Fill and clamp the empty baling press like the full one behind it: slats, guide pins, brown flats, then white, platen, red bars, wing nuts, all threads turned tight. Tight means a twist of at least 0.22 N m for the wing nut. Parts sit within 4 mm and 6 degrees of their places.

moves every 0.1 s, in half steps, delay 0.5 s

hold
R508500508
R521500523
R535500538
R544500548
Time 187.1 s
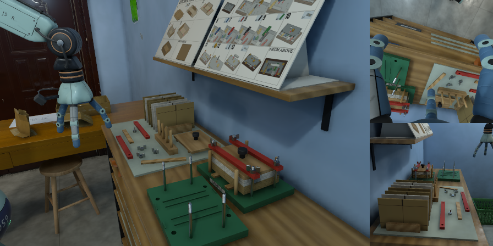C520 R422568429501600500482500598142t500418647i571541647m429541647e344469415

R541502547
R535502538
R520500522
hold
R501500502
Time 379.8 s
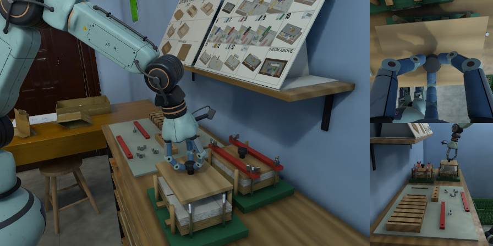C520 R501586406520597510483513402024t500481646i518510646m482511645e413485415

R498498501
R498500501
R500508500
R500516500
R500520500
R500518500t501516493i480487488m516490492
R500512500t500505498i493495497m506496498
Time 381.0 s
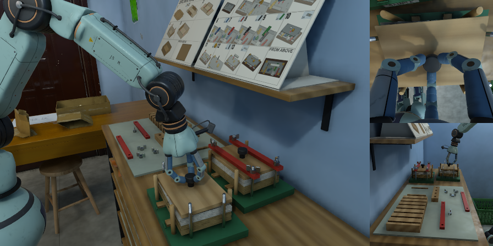C520 R501595406521597509483513402025t500481646i518510646m482510646e416487415

Rt500495500i503503500
hold
hold
hold
hold
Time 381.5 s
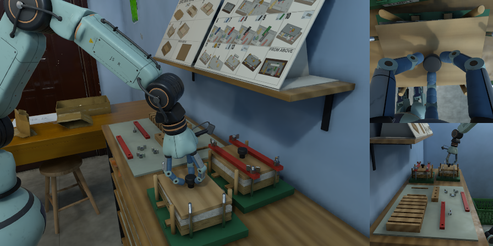C520 R500595406521597509483513402042t500471647i525514646m475515646e416487415

R499474504500496500500t500499500m499500500
R497452513498486499500
R489460536495464497500
R480480557495442495500
R477490568494432493500
R475496571495430495500
R477500568495430495500
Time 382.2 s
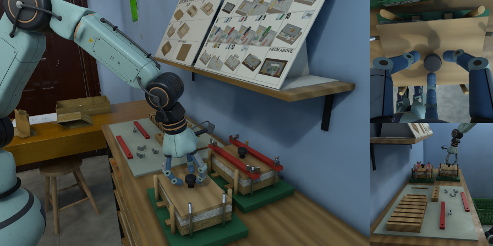C520 R500591407521597510485513402045t500470647i526515646m474515647e413485416

R477502568495430495500
R475502571494430493500
R476504573494428493500i501500500
R477508570495430495500
R477510568497430495500
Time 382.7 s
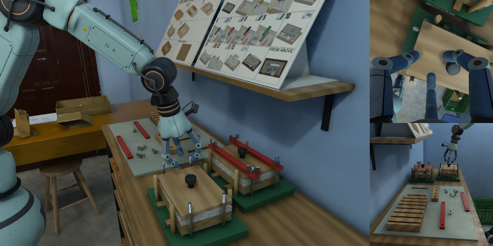C520 R494587426518597515547505412045t500469647i526515646m473515647e408482421

R475510569497430495500
R473510571497430495500
R475510571497430495500
R477510570497428495500
R477512570496430493500
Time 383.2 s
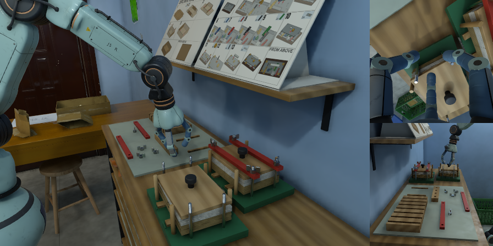C520 R488589445512597520592497460046t500469647i527515646m473515647e407482427

R475512571496430493500
R473512571497430495500
R475512569497430495500
R475512571498430492500
R473514569498430492500
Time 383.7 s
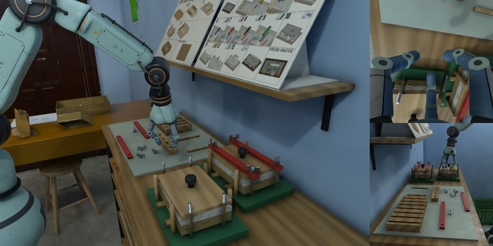C520 R481591463504598520598492519046t500469647i527515646m473515647e407484434

R473514571497430495500
R475512569497430495500
R475512569498430494500
R475512569498432492500
R473514571498430492500
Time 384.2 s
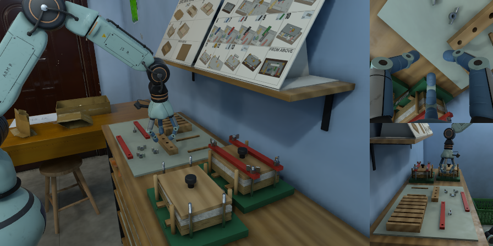C520 R474595482499599517564488576046t500469647i527515646m473515647e408487442

R473514571498430494500
R473514569498430494500
R473512569500430492500
R473512569500430492500
R473514569498432494500
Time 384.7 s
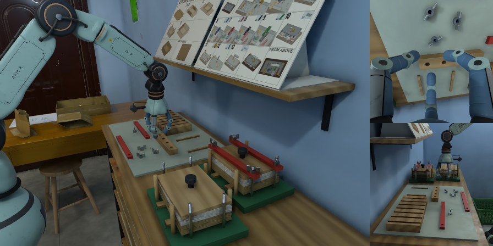C520 R466599503495599510495489599046t500469647i527515646m473515647e409492453

R473514569498432494500
R473514571498430492500
R473514569498430492500
R473514569498430494500
R472514567500430494500
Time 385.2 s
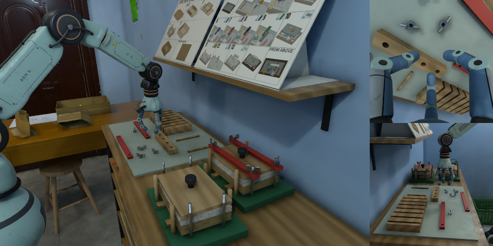C520 R459602522496600505434494575046t500469647i527515646m473515647e408499464

R472514567500430492500
R472512567500432492500
R474512565498434492500
R480510551498444494500
R485508537501458496500
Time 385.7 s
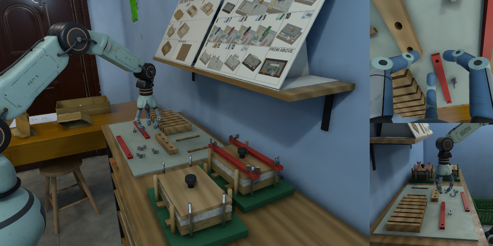C520 R452606540500600502403500524046t500469647i527515646m473515647e405508476

R493504519501480498500
hold
R500500500500500500500
hold
R499502502
